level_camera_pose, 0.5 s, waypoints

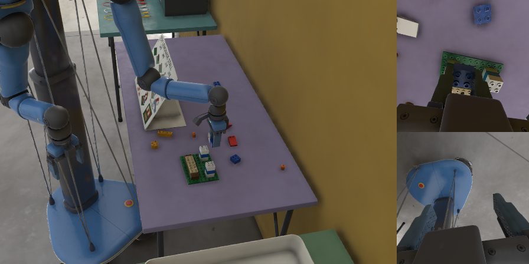R -414 1040 1010, 0 100 0, -62 0 -79, 94. L 112 1096 1236, 1 100 0, 28 0 -96, 31. Base. Camera 1969, 3 65 76, 100 -4 0
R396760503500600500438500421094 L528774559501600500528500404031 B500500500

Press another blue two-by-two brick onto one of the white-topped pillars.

L518777561501600500524500403000
